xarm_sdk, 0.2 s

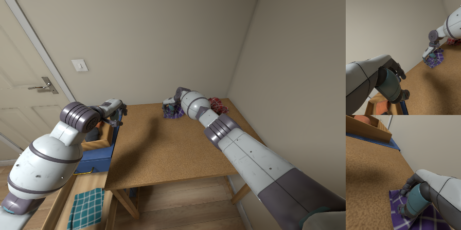R 970 -73 821, 1 1 -100, 74 67 1, 32, tips 21 32 153, 30 84 154, 6 84 154. L 689 194 1051, 34 -6 -94, -92 19 -34, 36, tips 21 -30 153, 30 -86 154, 6 -87 155. Base. Head -7 41. Camera 165 -10 1506, 75 -9 -66, -12 -99 0
right.set_servo_cartesian([969.8, -73.0, 820.8, 179.3, -0.3, 132.2])
right.set_gripper_position(227)
right.move_thumb(21.2, 31.7, 153.0)
right.move_index(29.9, 83.7, 154.0)
right.move_middle(5.7, 84.0, 153.8)
left.set_servo_cartesian([689.3, 194.0, 1051.1, -160.1, 0.5, -101.3])
left.set_gripper_position(259)
left.move_thumb(21.2, -29.9, 152.9)
left.move_index(30.1, -86.5, 154.2)
left.move_middle(5.9, -86.7, 154.6)
base.move(0.0, 0.0, 0.0)
head.move(-6.9, 41.3)

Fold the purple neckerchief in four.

right.set_servo_cartesian([969.9, -72.8, 816.9, 179.2, -0.3, 132.3])
right.set_gripper_position(59)
right.move_thumb(23.2, 50.8, 147.9)
right.move_index(29.9, 73.1, 151.4)
right.move_middle(5.7, 77.9, 152.3)
left.set_servo_cartesian([690.1, 194.1, 1051.0, -160.1, 0.5, -101.3])
left.set_gripper_position(258)
left.move_thumb(21.4, -29.9, 153.0)
left.move_index(30.0, -86.5, 154.2)
left.move_middle(5.9, -85.9, 154.6)
base.move(-0.1, 0.1, 0.0)
